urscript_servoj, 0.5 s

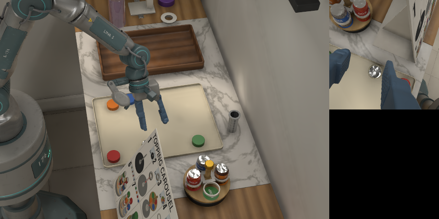R joints -22 22 118 -38 42 -71, 518 87 190, 24 -35 -91, -85 -53 -1, 57. Torso joints 246. Base. Camera 806 -996 1589, -13 63 -76, 97 23 3
servoj([-0.3866, 0.3803, 2.0517, -0.6710, 0.7334, -1.2306])
rq_move(93)
set_torso([0.246])
set_base([0.000, 0.000, 0.0000])

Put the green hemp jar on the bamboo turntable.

servoj([-0.4476, 0.4958, 2.2217, -1.2101, 0.5606, -0.8350])
